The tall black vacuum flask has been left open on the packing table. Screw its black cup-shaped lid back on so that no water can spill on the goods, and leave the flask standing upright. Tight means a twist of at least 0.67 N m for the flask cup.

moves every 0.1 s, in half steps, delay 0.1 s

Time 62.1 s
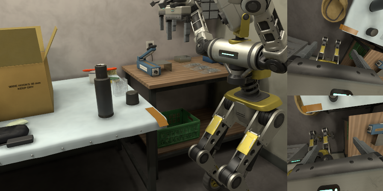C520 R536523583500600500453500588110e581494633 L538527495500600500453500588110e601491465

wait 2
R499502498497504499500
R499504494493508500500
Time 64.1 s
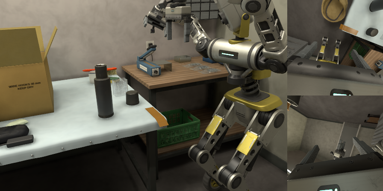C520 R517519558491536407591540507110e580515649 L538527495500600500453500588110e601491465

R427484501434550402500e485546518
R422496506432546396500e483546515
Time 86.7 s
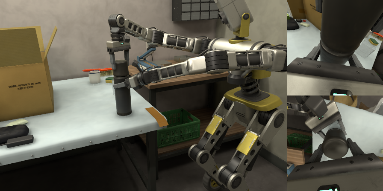C520 R473560530500600500429500430075e518532578 L468582532415529543545500589077e570545467

R500500500500534500500
R500500500500538500500
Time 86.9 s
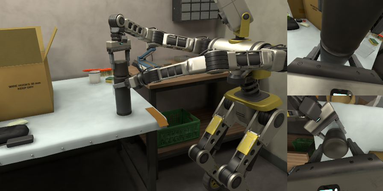C520 R473560530500600500420500440075e518532578 L468582532415529543545500589077e570545467

R500500500500564500500e501494502
R500500500500584500500e505484504
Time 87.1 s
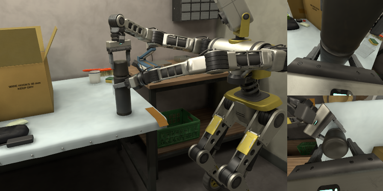C520 R472560529500600500411500454075e518532578 L468582532415529543545500589077e570545467

R500500500500574500500
R500500500500550500500
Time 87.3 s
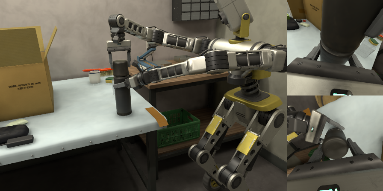C520 R472560529500600500401500484075e519531579 L468582532415529543545500589077e570545467

R500500500500538500500
R500500500500534500500
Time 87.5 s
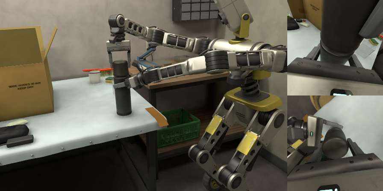C520 R472560529500600500400500500075e519531579 L468582532415529543545500589077e570545467

R500500500500534500500
R500500500500540500500
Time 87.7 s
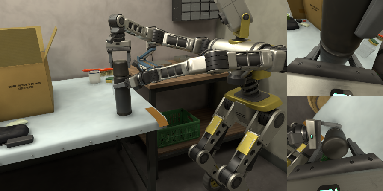C520 R472560529500600500401500513075e519531579 L468582532415529543545500589077e570545467

R500500500500564500500e500494500
R500500500500588500500
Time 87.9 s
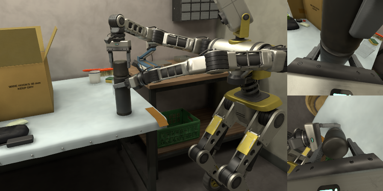C520 R472561529500600500404500530075e519531579 L468582532415529543545500589077e570545467

R500500500500602500500
R500500500500606500500
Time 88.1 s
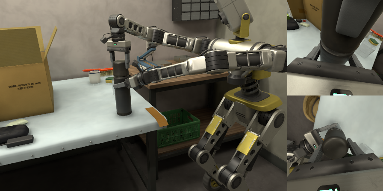C520 R472561529500600500421500561075e519530579 L468582532415529543545500589077e570545467

R500500500500606500500e500498500
R500500500500600500500
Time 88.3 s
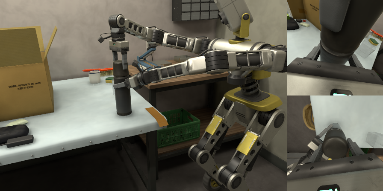C520 R472561530500600500450500587075e519531579 L468582532415529543545500589077e570545467

R500500500500576500500
R502500499500550500500
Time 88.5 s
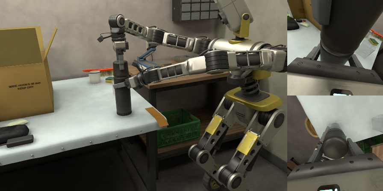C520 R472561530500600500482500598075e519530579 L468582532415529543545500589077e570545467

R502500499500538500500
R500500500500536500500
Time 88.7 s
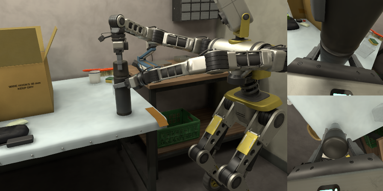C520 R472561530499600500498500600075e519531579 L468582532415529543545500589077e570545467

R500500500499534498500
R502500499499538498500e500496500
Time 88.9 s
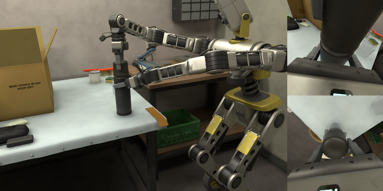C520 R472561530500600500515500599075e519531579 L468582532415529543545500589077e570545467

R502500499500564500500
R502502499500586500500
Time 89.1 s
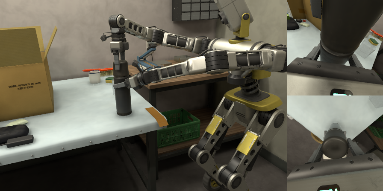C520 R472561530500600500528500596075e519531579 L468582532415529543545500589077e570545467

R502502499499582498500
R500500500499566498500e502496499
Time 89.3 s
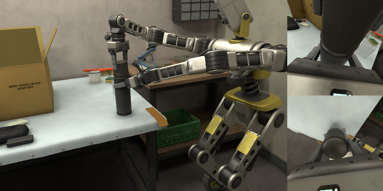C520 R472561530499600500558500582075e519531580 L468582532415529543545500589077e570545467

R501500497499556498500
R502500499499552498500
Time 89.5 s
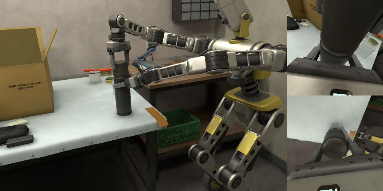C520 R472561530500600500574500567075e519530579 L468582532415529543545500589077e570545467

R502500499499540498500
R502500499499526498500
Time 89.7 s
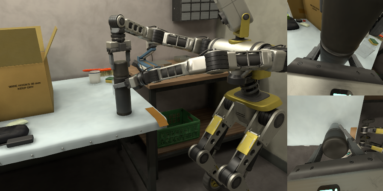C520 R472561530500600500585500552075e519530579 L468582532415529543545500589077e570545467

R501500497499518498500
R501500497499518498500
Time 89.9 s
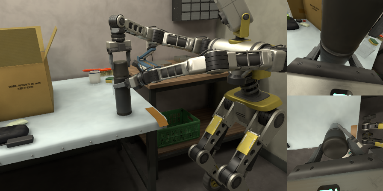C520 R472561530500600500589500545075e519530579 L468582532415529543545500589077e570545467

R501500497500518500500
R502500499500520500500
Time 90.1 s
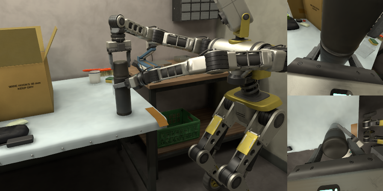C520 R472561530500600500593500537075e519530579 L468582532415529543545500589077e570545467

R500500500499532498500
R499500498499546498500
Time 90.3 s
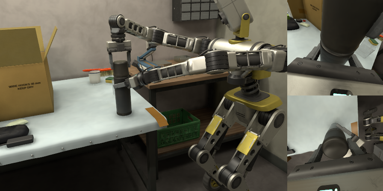C520 R472561530500600500595500530075e519530579 L468582532415529543545500589077e570545467

R501500497500552500500e503494501
R502500499500554500500
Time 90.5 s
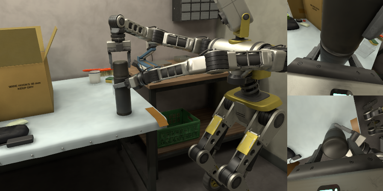C520 R472561530500600500599500512075e519531579 L468582532415529543545500589077e570545467

R500500500499554498500
R499500498499554498500
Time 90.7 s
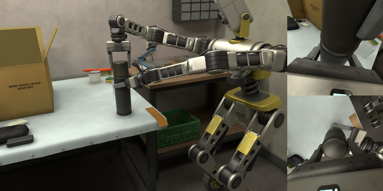C520 R472561530500600500600500492075e519530579 L468582532415529543545500589077e570545467

R501500497500554500500
R501500497500552500500
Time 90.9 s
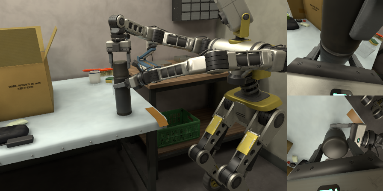C520 R472561530500600501595500468075e519530579 L468582532415529543545500589077e570545467

R500500500498532501500
hold
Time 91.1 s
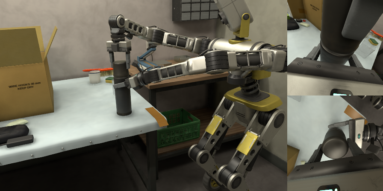C520 R473561530500600501590500456075e519530579 L468582532415529543545500589077e570545467

R499500498500502500500
hold
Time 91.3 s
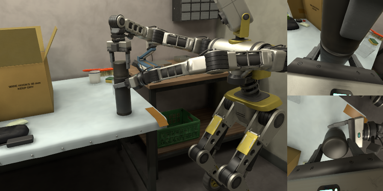C520 R473561530500600500589500455075e519530580 L468582532415529543545500589077e570545467

hold
R499500498498500501519
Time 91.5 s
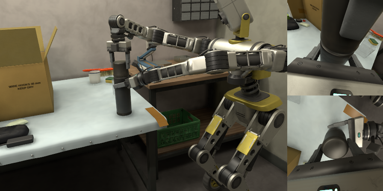C520 R473561530500600500589500454075e519530579 L468582532415529543545500589077e570545467

hold
R500500500500500500500
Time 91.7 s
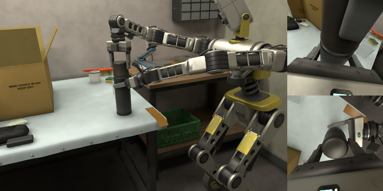C520 R472561529500600500589500454093e519530579 L468582532415529543545500589077e570545467

hold
R501500502500492500500
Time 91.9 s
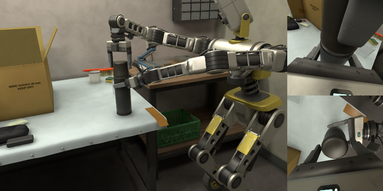C520 R473561529500600500589500454094e519530579 L468582532415529543545500589077e570545467

R500500500500454500500
R500500500500412500500
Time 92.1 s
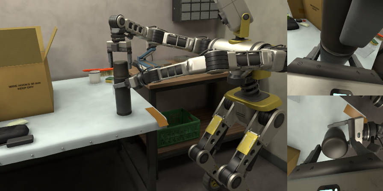C520 R473561529500600500592500460094e519530579 L468582532415529543545500589077e570545467

R500500500500392500500e500498500
R498500501500388500500
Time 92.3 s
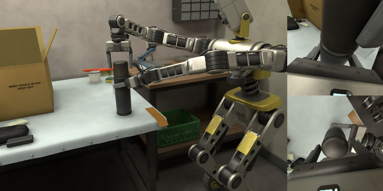C520 R473561529500600500600500496094e519531579 L468582532415529543545500589077e570545467

R498500501500388500500
R500500500500386500500e500498500
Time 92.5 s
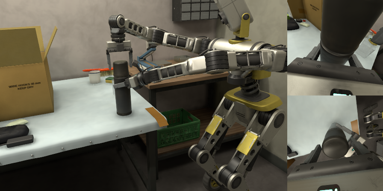C520 R472561529500600500593500536094e519530579 L468582532415529543545500589077e570545467

R500500500500386500500
R501500502500388500500
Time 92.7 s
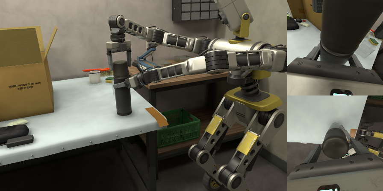C520 R472561529500600500571500571094e519530579 L468582532415529543545500589077e570545467

R501500502500388500500
R500500500500394500500e500498500
